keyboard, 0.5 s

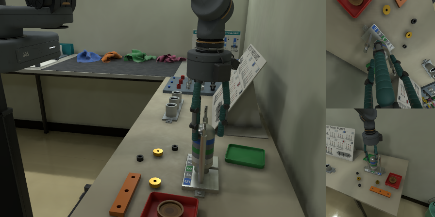R 107 298 632, 0 100 0, -98 0 18, 66. Base. Camera 429, 0 36 93, 100 -1 0

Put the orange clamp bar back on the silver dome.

> a27 r48 s14 q28
